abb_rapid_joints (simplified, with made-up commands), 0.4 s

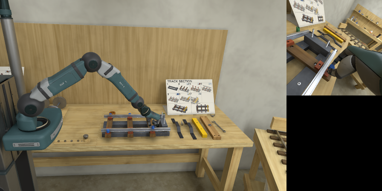R joints -19 51 90 1 20, 683 237 101, -1 22 -98, 100 4 0, 5, tips 15 34 124, 15 62 125, 7 45 63. Torso joints 703. Base. Camera 476 -922 781, 11 92 -37, 99 -10 4
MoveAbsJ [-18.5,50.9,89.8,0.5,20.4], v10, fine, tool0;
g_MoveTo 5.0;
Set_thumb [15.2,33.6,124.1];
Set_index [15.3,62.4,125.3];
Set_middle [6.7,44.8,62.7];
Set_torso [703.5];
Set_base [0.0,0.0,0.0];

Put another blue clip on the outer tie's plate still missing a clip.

MoveAbsJ [-18.7,51.4,90.0,-0.4,21.1], v20, fine, tool0;
g_MoveTo 0.0;
Set_thumb [17.1,45.9,120.5];
Set_index [17.2,50.7,121.4];
Set_middle [6.6,44.9,62.7];
Set_base [0.2,0.0,0.0];
